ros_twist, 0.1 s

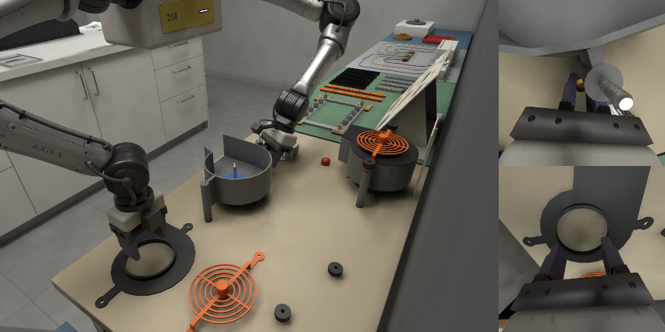R 285 -420 61, -1 -1 -100, 1 100 -1, 60. L 331 8 37, -21 -37 -91, -87 49 0, 19. Base. Camera 711 -693 535, -45 71 -54, 85 53 -1

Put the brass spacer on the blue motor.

right_twist: {linear: {x: 0.000, y: 0.000, z: 0.000}, angular: {x: 0.00, y: 0.00, z: 0.00}}
right_gripper: {position: 0.060}
left_twist: {linear: {x: 0.018, y: 0.019, z: 0.226}, angular: {x: 0.00, y: -0.02, z: -0.08}}
left_gripper: {position: 0.000}
cmd_vel: {linear: {x: 0.000, y: 0.000}, angular: {z: 0.00}}
